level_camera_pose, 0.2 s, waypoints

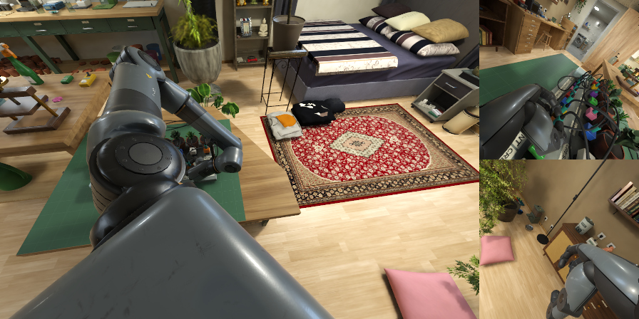R 480 324 -54, -1 100 -1, 58 0 -82, 28, tips 17 16 108, 27 77 109, 6 44 75, -13 40 67. L -216 556 375, -59 45 67, 63 -25 73, 0, tips 18 -34 107, 25 -56 109, 6 -45 63, -14 -43 56. Base. Head 43 54. Camera 622, 0 81 58, 100 0 0
R620581236499600499558500418028t500500500i500500500m500500500r500500500 L446639344441545567563475573000t500500500i500500500m500500500r500500500 B500500500 E500500

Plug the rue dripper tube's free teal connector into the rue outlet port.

R620581237499600499558500418028 L446641344441545567563474573000t505482492i499519485
